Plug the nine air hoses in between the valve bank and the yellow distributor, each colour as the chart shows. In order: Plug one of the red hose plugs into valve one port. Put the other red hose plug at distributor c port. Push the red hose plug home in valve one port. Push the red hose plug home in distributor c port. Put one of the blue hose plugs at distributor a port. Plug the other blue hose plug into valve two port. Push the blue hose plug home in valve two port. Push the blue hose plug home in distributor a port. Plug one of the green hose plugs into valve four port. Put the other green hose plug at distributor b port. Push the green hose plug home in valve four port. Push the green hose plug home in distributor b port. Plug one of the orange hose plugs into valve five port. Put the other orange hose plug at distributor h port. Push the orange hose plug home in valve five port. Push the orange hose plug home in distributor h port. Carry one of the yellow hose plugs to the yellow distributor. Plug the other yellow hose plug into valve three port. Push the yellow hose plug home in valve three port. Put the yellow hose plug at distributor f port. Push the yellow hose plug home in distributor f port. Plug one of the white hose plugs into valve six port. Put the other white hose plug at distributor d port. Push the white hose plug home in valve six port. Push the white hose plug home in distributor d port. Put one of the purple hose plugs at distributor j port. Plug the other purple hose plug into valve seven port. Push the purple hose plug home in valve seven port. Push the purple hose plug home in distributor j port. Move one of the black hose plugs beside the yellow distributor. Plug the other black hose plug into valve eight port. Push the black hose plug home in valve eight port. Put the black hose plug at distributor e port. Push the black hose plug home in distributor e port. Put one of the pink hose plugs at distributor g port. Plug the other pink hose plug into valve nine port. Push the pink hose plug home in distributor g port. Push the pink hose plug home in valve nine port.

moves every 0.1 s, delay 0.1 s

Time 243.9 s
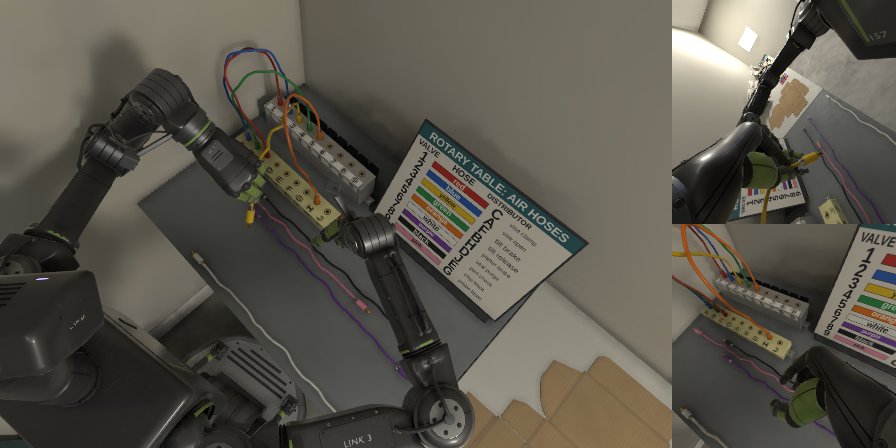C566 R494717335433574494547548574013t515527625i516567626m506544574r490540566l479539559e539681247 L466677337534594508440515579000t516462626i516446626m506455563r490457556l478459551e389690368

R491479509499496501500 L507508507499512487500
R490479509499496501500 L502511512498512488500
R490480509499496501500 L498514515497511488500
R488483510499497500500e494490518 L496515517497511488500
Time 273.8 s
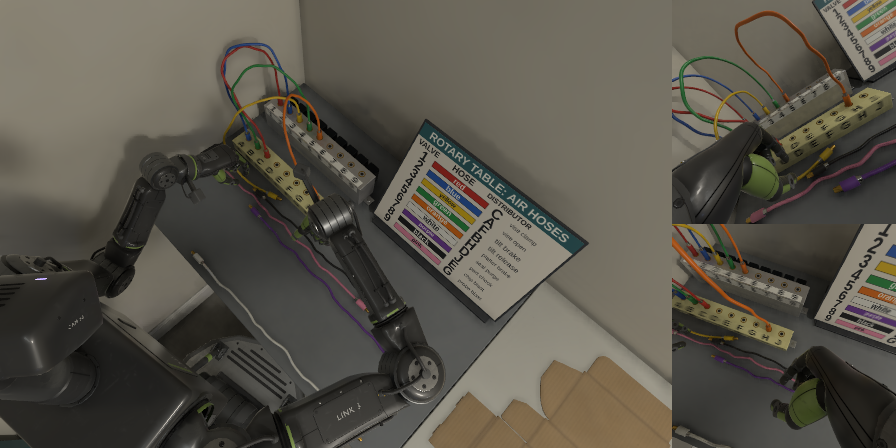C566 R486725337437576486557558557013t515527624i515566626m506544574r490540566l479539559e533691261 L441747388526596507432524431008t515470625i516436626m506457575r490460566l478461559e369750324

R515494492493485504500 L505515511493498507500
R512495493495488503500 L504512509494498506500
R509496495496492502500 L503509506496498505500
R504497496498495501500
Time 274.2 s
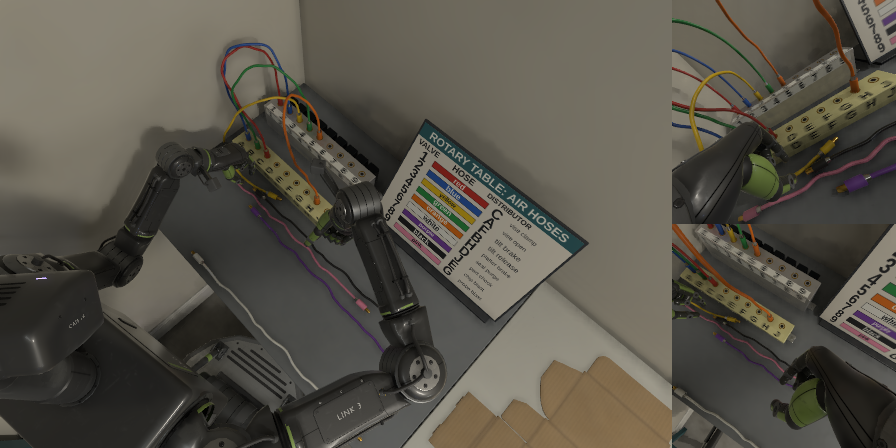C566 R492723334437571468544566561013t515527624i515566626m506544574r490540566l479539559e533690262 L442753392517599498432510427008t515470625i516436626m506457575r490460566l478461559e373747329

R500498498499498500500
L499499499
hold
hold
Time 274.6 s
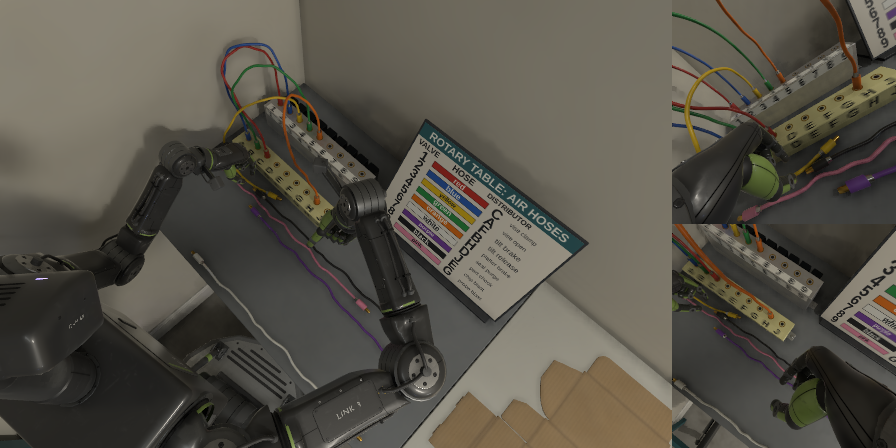C566 R492722334438570466542567561013t515527624i515566626m506544574r490540566l479539559e532689263 L442754392516599498432510427008t515470625i516436626m506457575r490460566l478461559e374747329

hold
R499500499
L499499499
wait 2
L498505501t500498500i500501500
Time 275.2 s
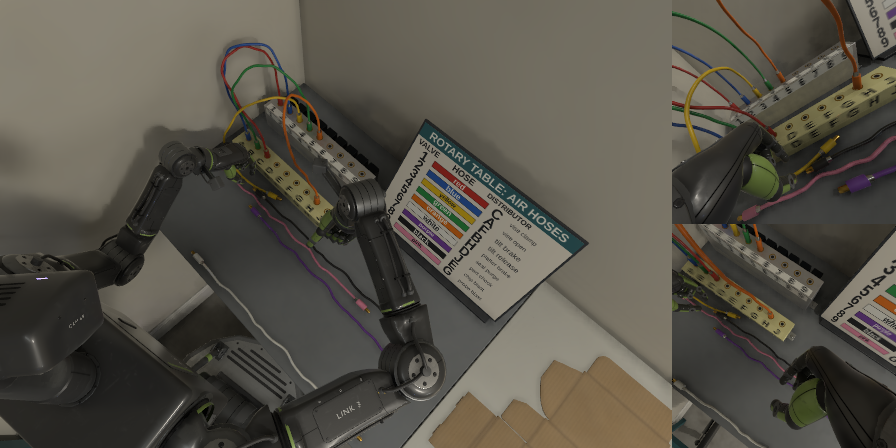C566 R492723334438571466542567561013t515527624i515566626m506544574r490540566l479539559e532690263 L442754392517599498432510427008t515470625i516436626m506457575r490460566l478461559e373747329

L498512503t500494499i500505499m500500499r500500499
R499499500 L498515502499500500500t500498500i500501500
L499513500i500501500
L499510499
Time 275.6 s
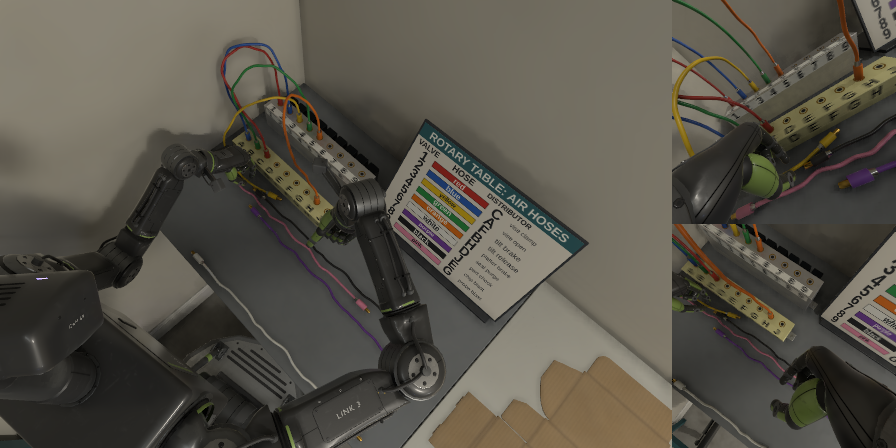C566 R492723334438570466542567561013t515527624i515566626m506544574r490540566l479539559e532690263 L442760393516599497432509427004t515467624i516439625m506457574r490460566l478461559e372748327

L499507499t500496500i500504500m500500501r500500501
L500503499t500495500i500505500
Lt500495500i500505500
Lt500495500i501505500
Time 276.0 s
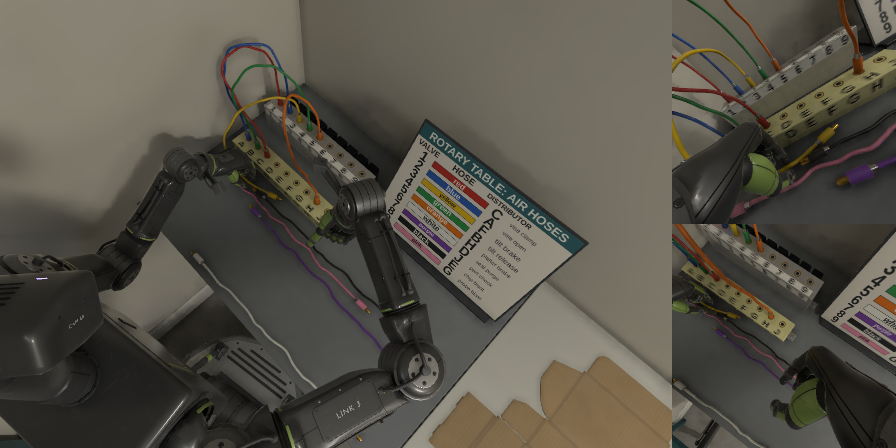C566 R491723334438571466542567561013t515527624i515566626m506544574r490540566l479539559e532690263 L442762393516599497432509427000t515463625i516443626m506457575r490460566l478461559e372749326

Lt500495500i501505500
Lt500494500i501506500
Lt500492499i501507499
L499497499i500505499
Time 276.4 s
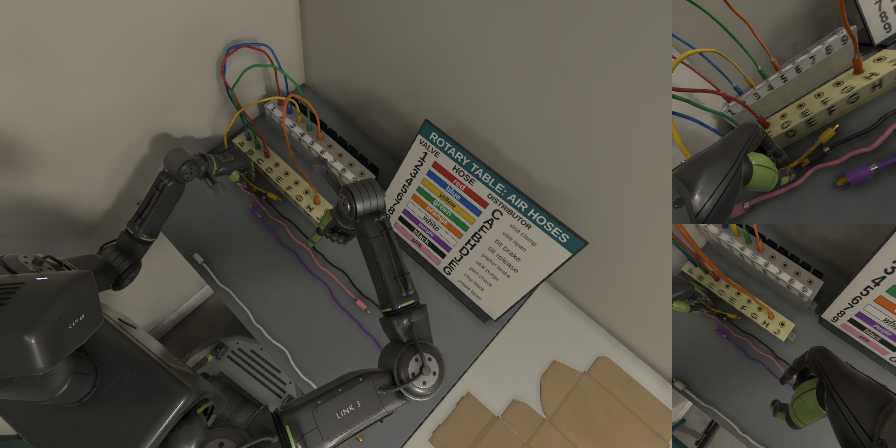C566 R491723334438571466542567561013t515527624i515566626m506544574r490540566l479539559e532690263 L442762393516599497432509427000t515462626i516444627m506457575r490460566l478461559e372749326

L499496499t501489496i502511496m500500499r500500499
Lt502481493i503517494m500500497r500500497l501499498
L500498500t502476491i504522491
Lm500500497r500500497l501499497
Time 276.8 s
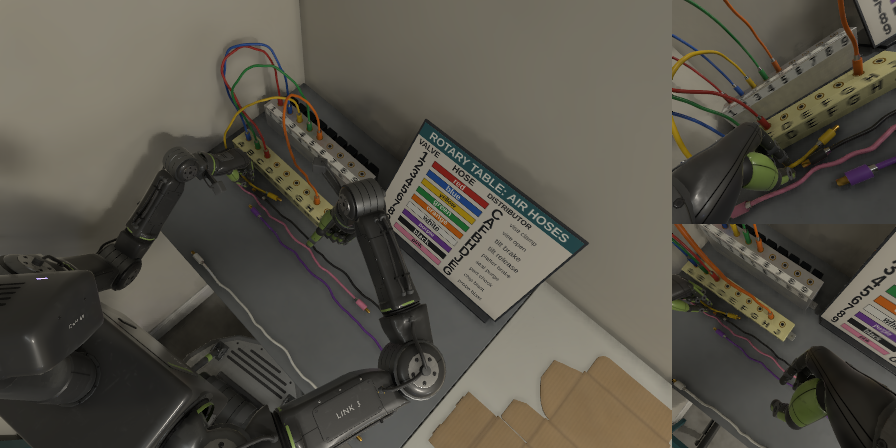C566 R491723334438570466542567561013t515527624i515566626m506544574r490540566l479539559e532690263 L442761393516599497432509427000t516462626i517446626m506456572r490460564l479460558e372748326

Lm500500497r500500497
Lm500500497r500500497l500500498
Lm500500497r500500497l500500498
Lm500500497r500500497l500500498
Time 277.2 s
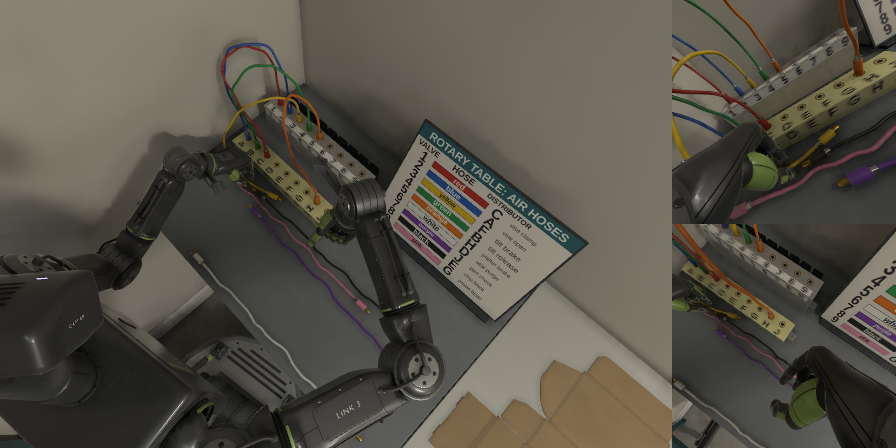C566 R491723334438570466542567561013t515527624i515566626m506544574r490540566l479539559e532690263 L442761393516599497432509427000t515462626i516445626m506456569r490460561l479460555e372748326

Lt502477491m500500497l500499498
R499499499 L499495498501502499500m500500497r500499497l500499498
R497499500 L497485495503505498500m500500497l500499498
R495498500 L495476492506507496500l500499498
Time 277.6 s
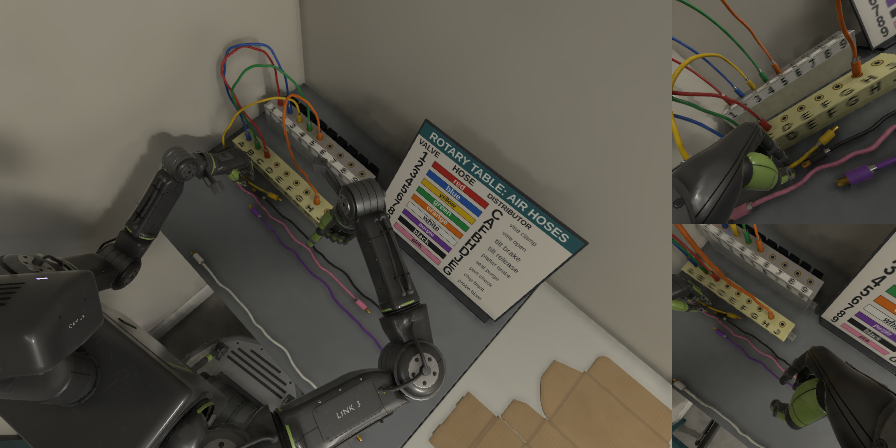C566 R491723334438570466542567561013t515527624i515566626m506544574r490540566l479539559e532690263 L442760393517598498431511429000t515462626i516446626m506456565r490459558l478459553e372748326

R494498501 L494471489508510495500m500499498r499499499
R493497501 L494471487508512494500e489500499
R493497502 L495476485508513494500m500499499r500499499
R493498502 L497481484509513494500r500498499
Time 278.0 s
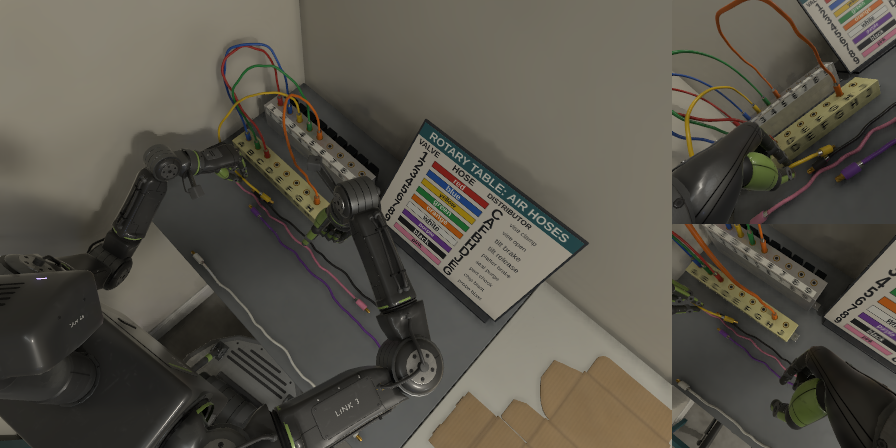C566 R488722335438571466542567561013t515527624i515566626m506544574r490540566l479539559e531689265 L440747388527596508421526445000t515462626i516446626m506455563r490458556l478458551e365748326

R493498502 L498483483509512494500
R493498501 L498483483508512494500
R493497501 L497483483508513494500
R493497502 L497483484509513493500
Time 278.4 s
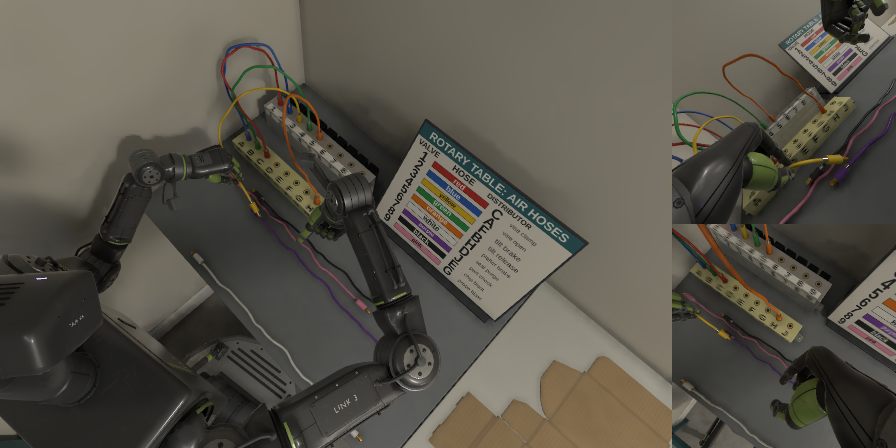C566 R485721336438571466542567561013t515527624i515566626m506544574r490540566l479539559e530689267 L439739381537592515415540466000t515462626i516446626m506455563r490457556l478458551e358748324

R493498502 L498484484508513493500
R493498502 L499484484508513494500
R493498502 L501484485509512494500
R493498501 L504483485509512494500e499500500
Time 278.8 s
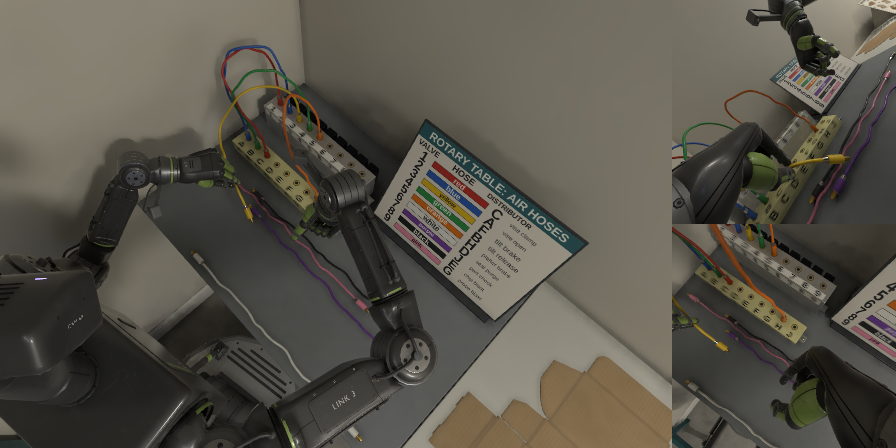C566 R482721338438571466542567561013t515527624i515566626m506544574r490540566l479539559e529689269 L440732374549585519415551489000t515462626i516445626m506455563r490457556l478458551e353748323

R493498501 L507484485508513494500
R494497501 L510484486508513494500
R494497502 L513484487509512494500
R493498502 L516484487509512494500
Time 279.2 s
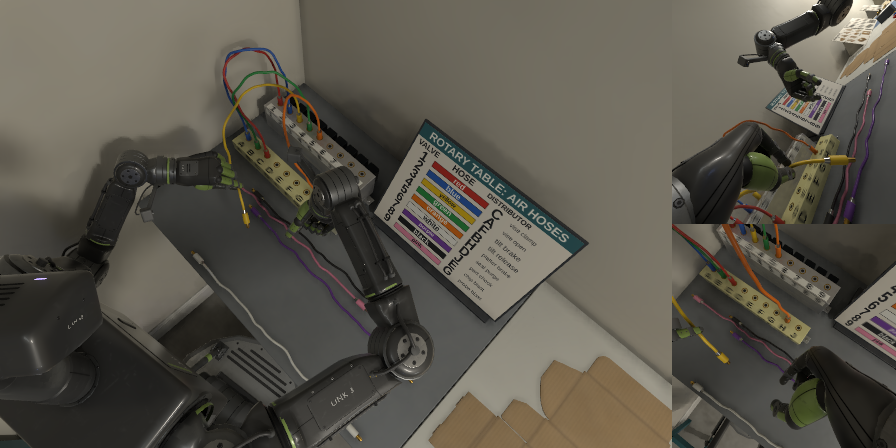C566 R479720339438571466542567561013t515527624i515566626m506544574r490540566l479539559e528689271 L444725369560578519420559513000t515462626i516445626m506455563r490457556l478458551e354747325

R493498501 L517485487508513494500
R493498501 L517484487509513493500
R493498501 L517484487509513493500
R493497501 L517484487508512494500
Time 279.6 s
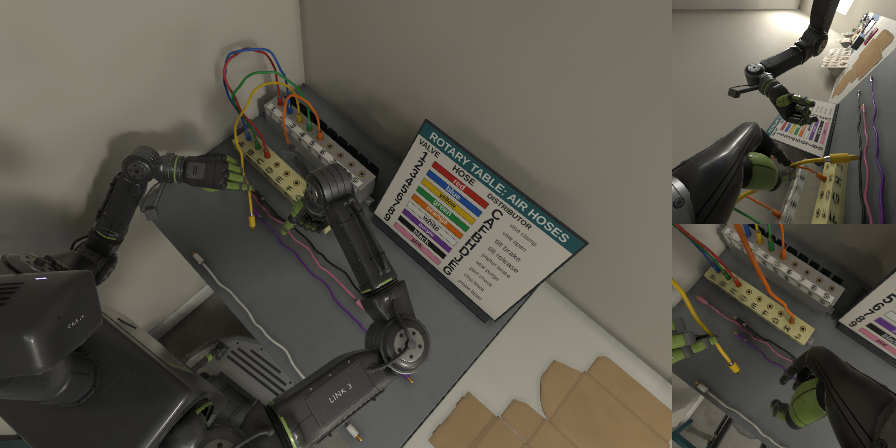C566 R477720340438571466542567561013t515527624i515566626m506544574r490540566l479539559e527689272 L452719364570570517429562533000t515462626i516445626m506455563r490457556l478458551e358746328

R493497501 L517484487508512494500
R494498501 L515486489508512494500
R495498501 L512488491507509496500
L508492493505506497500
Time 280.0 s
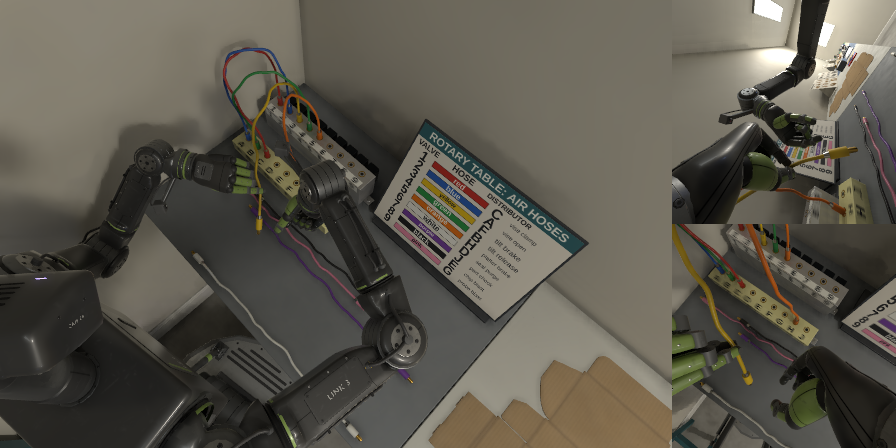C566 R474719341438570466542567561013t515527624i515566626m506544574r490540566l479539559e526688274 L460712359578561512443562554000t516462626i516445626m506455563r490457556l478458551e366744334

R498499499 L503495496
hold
hold
R500499499
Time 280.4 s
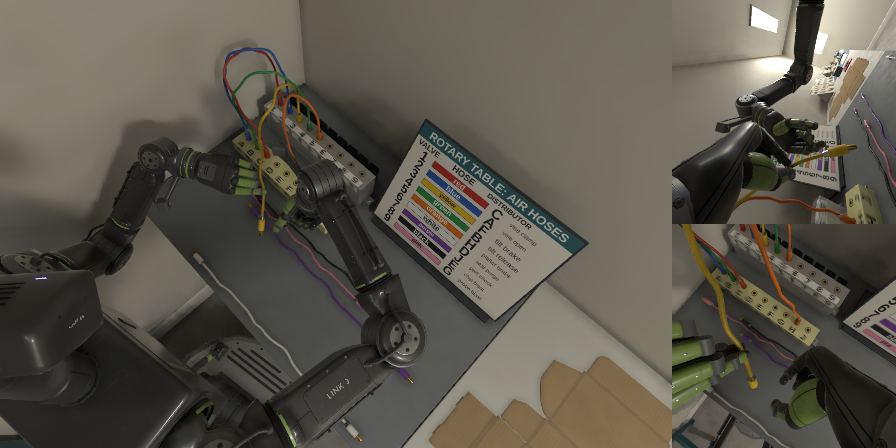C566 R473719341438571466542567561013t515527624i515566626m506544574r490540566l479539559e525688275 L461711358579560511446562557000t516462626i516445626m506455563r490457556l478458551e367744334

hold
R497502500503502501500t500502500i500497500
R491506501506504504500t501507499i501492498m500499498r500500498l500500498
R487510501508506506500t501502500i500497500m500499500r499500500l501500500
R485510502509506506500t500499500i499503500m500500501r500500501l500500501e504514489
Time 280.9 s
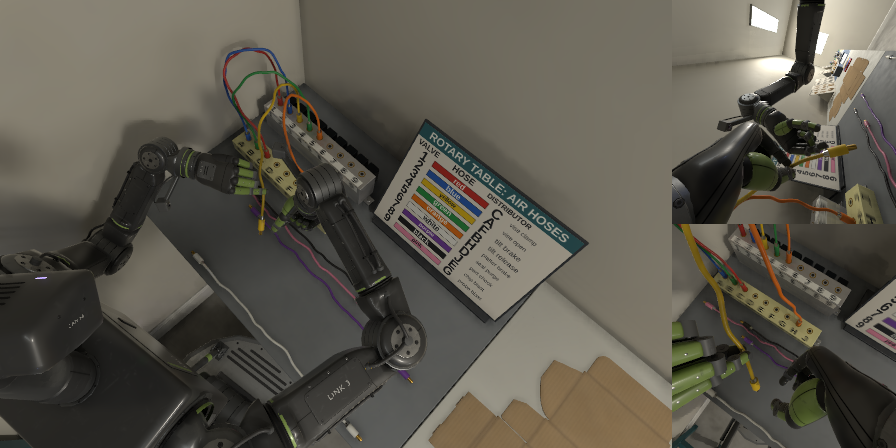C566 R471721342434570473542565563007t515531624i516561625m506543573r490540565l479539558e526693272 L461711358579560511446562557000t516462626i516445626m506455563r490457556l478458551e367744334

R486508503507505505500i499505501
R486505504
R487502504
R490501503
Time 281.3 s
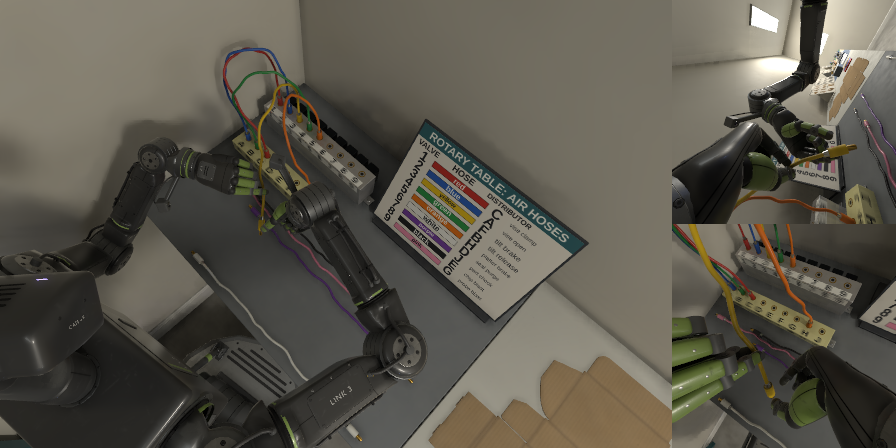C566 R464724344428568482542562566011t515528624i515565626m506544574r490540566l478539560e526696272 L461711358579560511446562557000t516462626i516445626m506455563r490457556l478458551e367744334

R494500502
hold
hold
hold
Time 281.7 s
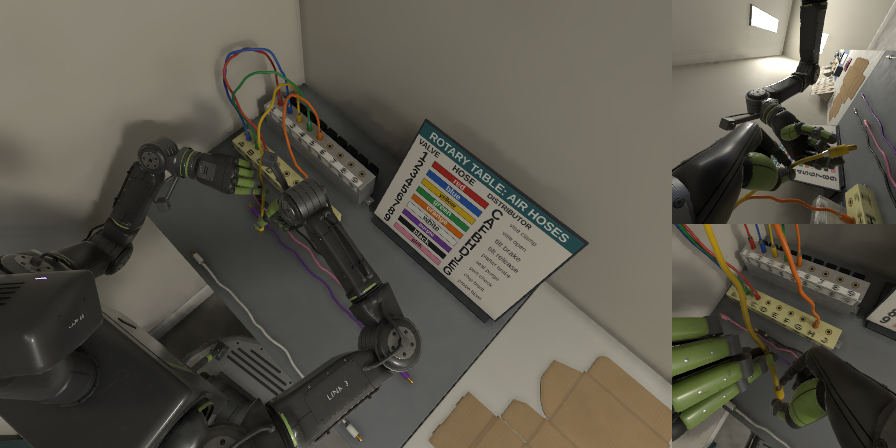C566 R462725345429568482543562566011t515528624i515565626m506544574r490540566l478539560e525696273 L461711358579560511446562557000t516462626i516445626m506455563r490457556l478458551e367744334

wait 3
R500499498
hold
hold
R500499499
